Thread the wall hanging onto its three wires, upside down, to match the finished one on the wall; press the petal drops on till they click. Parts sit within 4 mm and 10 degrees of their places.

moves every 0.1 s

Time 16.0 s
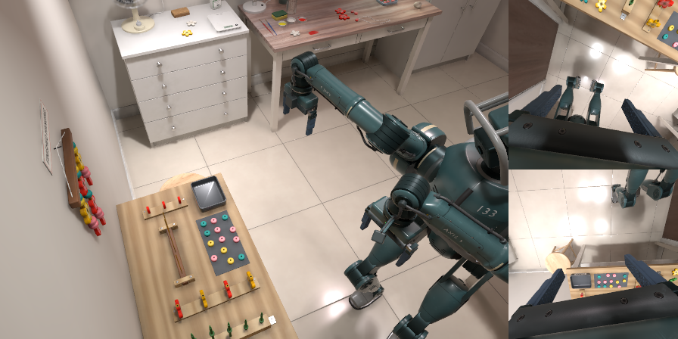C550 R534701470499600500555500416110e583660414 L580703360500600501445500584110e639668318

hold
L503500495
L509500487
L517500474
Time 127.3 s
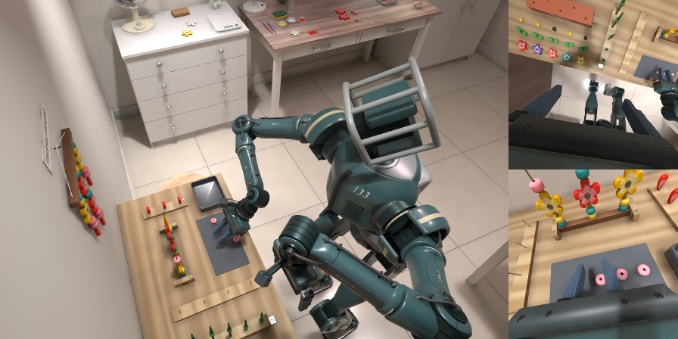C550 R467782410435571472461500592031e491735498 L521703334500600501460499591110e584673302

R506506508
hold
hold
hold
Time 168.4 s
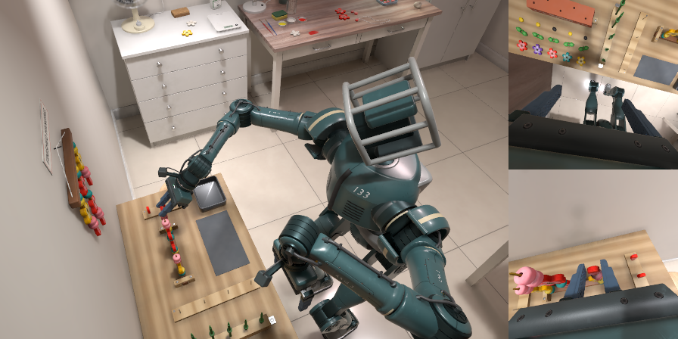C550 R421752417435571472461500592031e488717500 L521703334500600501460499591110e584673302

hold
R506501503
R517500507
R521504515
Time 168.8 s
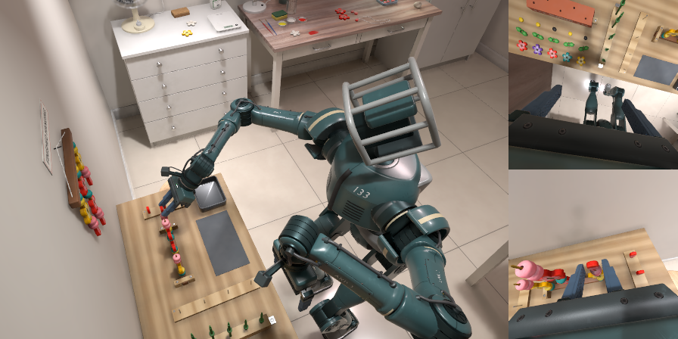C550 R424752418435571472461500592031e489717502 L521703334500600501460499591110e584673302

R516512525
R504520531
R493525534
R485528535
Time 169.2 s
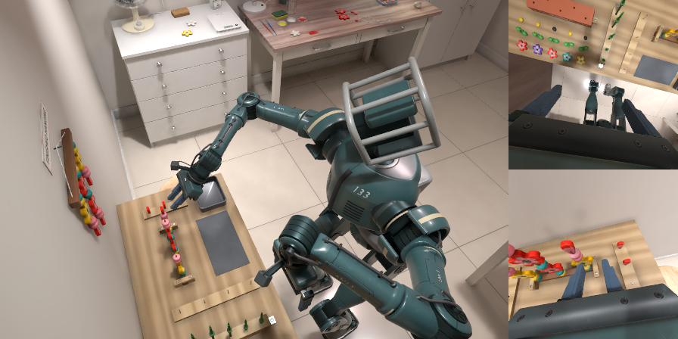C550 R427760430435571472461500592031e495719513 L521703334500600501460499591110e584673302

R482529535
R479529530
R475530524
R475525515
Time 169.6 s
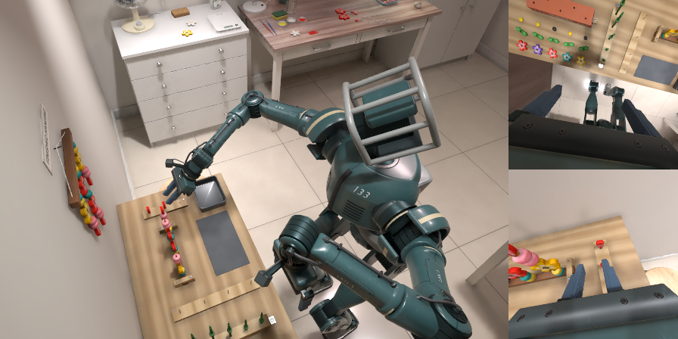C550 R417773443435571472461500592031e498722517 L521703334500600501460499591110e584673302

R480518507
R488509502
R495504501
hold
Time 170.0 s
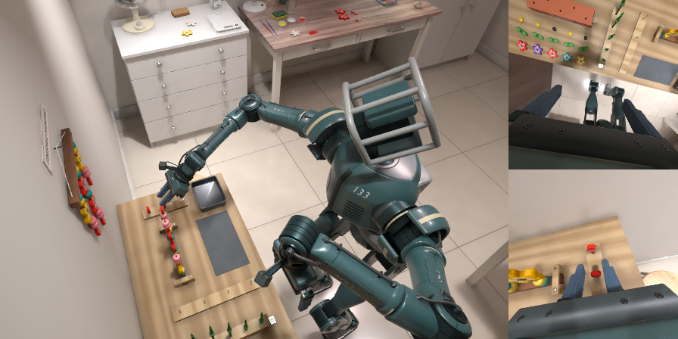C550 R411778445435571472461500592031e497724515 L521703334500600501460499591110e584673302

hold
hold
R501508499
R501516499
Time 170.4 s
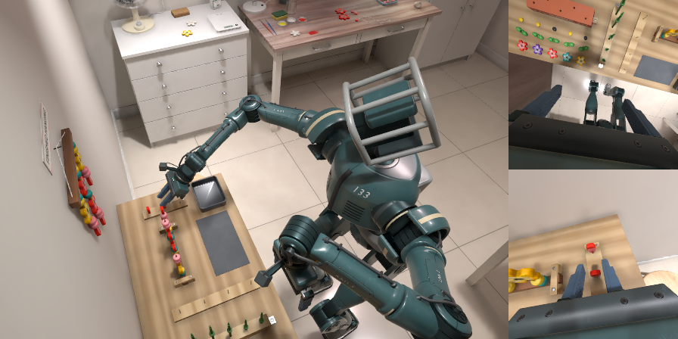C550 R412780445435571472461500592031e497724514 L521703334500600501460499591110e584673302

R501520500
R500518500500500500469
R501512500
R500504500
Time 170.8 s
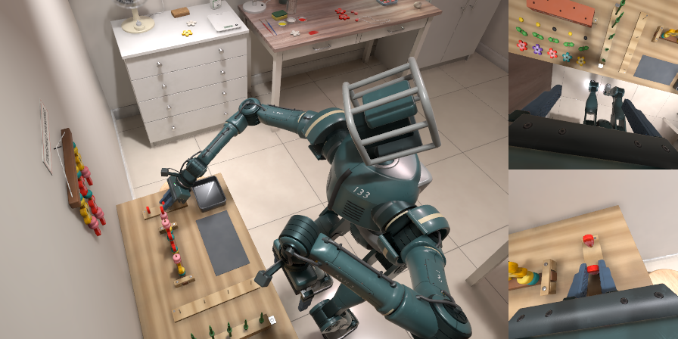C550 R412786445435571472461500592020e497727513 L521703334500600501460499591110e584673302

hold
R500501500
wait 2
R500492500
R501481500
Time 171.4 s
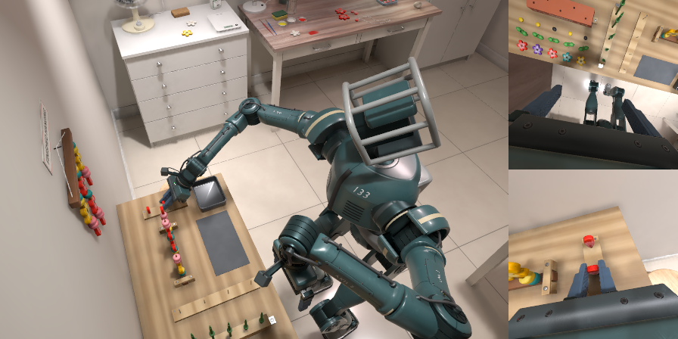C550 R412784445435571472461500592019e497727513 L521703334500600501460499591110e584673302

R506467499
R512460497
R518458494
R523459490
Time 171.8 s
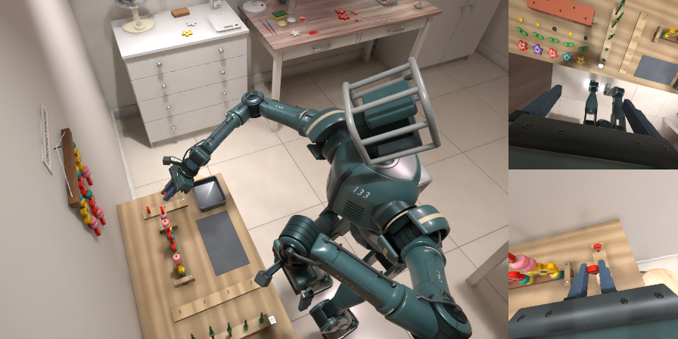C550 R418767443435571472461500592019e499721518 L521703334500600501460499591110e584673302

R522462482e500486503
R520466473
R517470466
R516471463
